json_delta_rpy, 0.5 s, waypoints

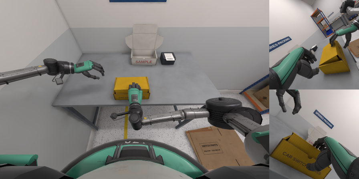R 416 16 945, 66 2 -75, 75 3 66, 67, tips 15 6 125, 21 88 126, 4 88 125, -12 89 122, -28 90 109. L 489 215 1024, 19 -47 -86, -34 79 -51, 23, tips 15 -28 124, 21 -66 125, 4 -66 125, -13 -66 121, -28 -69 109. Base. Head 0 52. Camera 86 0 1416, 60 0 -80, 0 -100 0

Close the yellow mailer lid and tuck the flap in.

{"right": {"position": {"x": -1.0, "y": 0.2, "z": -7.7}, "rotation": {"roll": 0.0, "pitch": 0.1, "yaw": 0.0}, "grip": 0.68, "thumb": {"thumb_x": 0.1, "thumb_y": 0.0, "thumb_z": 0.0}, "index": {"index_x": 0.0, "index_y": -1.7, "index_z": -0.4}, "middle": {"middle_x": 0.0, "middle_y": -1.5, "middle_z": -0.5}, "ring": {"ring_x": 0.0, "ring_y": 0.5, "ring_z": 0.0}, "little": {"little_x": -0.2, "little_y": 1.3, "little_z": -0.1}}, "left": {"thumb": {"thumb_x": -0.1, "thumb_y": 0.2, "thumb_z": 0.1}, "index": {"index_x": 0.0, "index_y": -0.1, "index_z": 0.0}, "middle": {"middle_x": 0.3, "middle_y": 0.0, "middle_z": 0.0}, "little": {"little_x": -0.1, "little_y": 0.7, "little_z": -0.2}}, "base": {"forward": -0.1, "left": 0.1, "turn_left": 0.0}, "head": {"pan": -0.1, "tilt": 0.0}}
